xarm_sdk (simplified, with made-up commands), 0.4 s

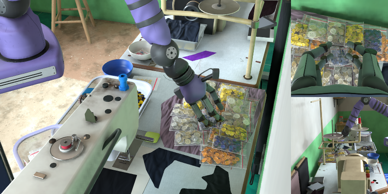R 513 -442 801, 49 -30 -82, -52 -85 0, 36, tips 18 -26 147, 18 26 147, -18 26 147, -18 -26 147. Camera 6 -1165 1532, 30 74 -60, 91 -41 -5
arm.set_servo_cartesian([512.6, -441.9, 800.5, 179.9, -34.9, -31.2])
arm.set_gripper_position(245)
arm.move_thumb(18.4, -26.1, 146.7)
arm.move_index(18.4, 26.2, 146.5)
arm.move_middle(-18.4, 25.8, 146.6)
arm.move_ring(-18.4, -26.0, 146.5)

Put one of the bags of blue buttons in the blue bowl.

arm.set_servo_cartesian([510.4, -441.7, 801.0, 179.9, -35.0, -31.2])
arm.move_thumb(18.4, -26.1, 146.2)
arm.move_index(18.4, 26.3, 146.5)
arm.move_middle(-18.4, 26.8, 146.5)
arm.move_ring(-18.4, -26.8, 146.6)
